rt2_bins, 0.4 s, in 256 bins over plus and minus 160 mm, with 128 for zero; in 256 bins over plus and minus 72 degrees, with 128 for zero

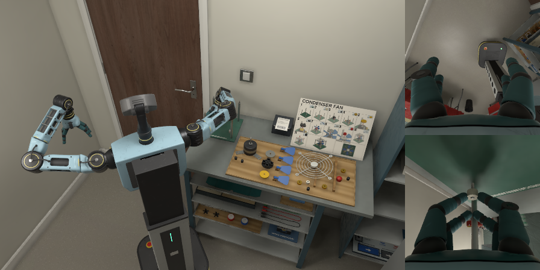R 430 -460 57, -21 53 -82, -93 -37 0, 14, tips 18 -15 131, 19 16 131, -19 7 128, -19 -9 128. L 339 321 314, 0 0 -100, 0 -100 0, 112, tips 19 66 131, 19 -66 131, -19 -66 131, -19 66 131. Base. Camera -1058 102 1457, 69 -23 -69, -35 -94 -4

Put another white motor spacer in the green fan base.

0 128 128 116 128 128 128 255 128 126 128 128 130 130 128 128 129 128 127 129 128 128 128 128 128 128 0 128 128 128 128 128 128 128 128 128 128 128 128 128 128 128
